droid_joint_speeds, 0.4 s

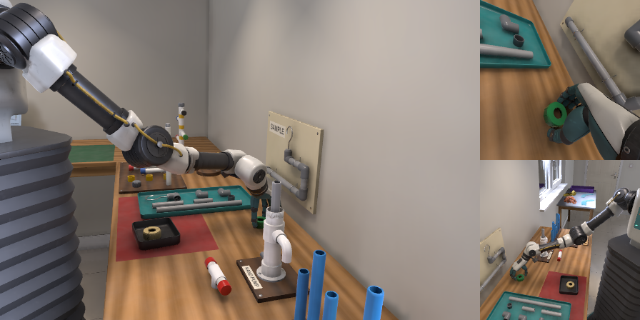R joints 35 21 43 31 -45 -22, 580 -433 822, 0 0 -100, 100 0 0, 58, tips 15 10 124, 21 83 125, 4 84 125, -13 84 121, -27 84 109. Torso joints 458. Base. Camera -400 -926 1313, 83 49 -26, 52 -86 3

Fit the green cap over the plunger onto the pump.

[0.01, 0.00, -0.04, 0.01, 0.02, -0.02, 0.54, 0.000, 0.011, 0.000, 0.000, -0.015, 0.000, 0.000, -0.015, 0.000, 0.000, -0.015, 0.000, 0.000, -0.014, 0.000, 0.000, 0.000, 0.000, 0.000]
